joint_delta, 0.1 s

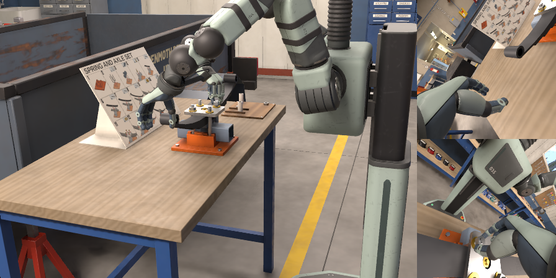R joints 130 9 38 82 9 -81 -131, 439 -48 946, -4 2 -100, -87 50 4, 7, tips 12 26 105, 13 55 105, 5 37 62, -8 34 55. L joints 168 10 -44 117 -36 -22 -37, 433 381 998, 0 -1 -100, -97 25 0, 40, tips 37 -22 103, 17 -75 105, 6 -75 107, -11 -74 102. Torso joints 634. Base. Camera -108 1451 1388, 34 -88 -34, -94 -35 -3

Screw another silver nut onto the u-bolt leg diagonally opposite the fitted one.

R495618581595582664650493t502519493i503483494m500500497r500500497 L502498500500500499501499t500500500i500501500m500501500r500499500 T499 B500500500
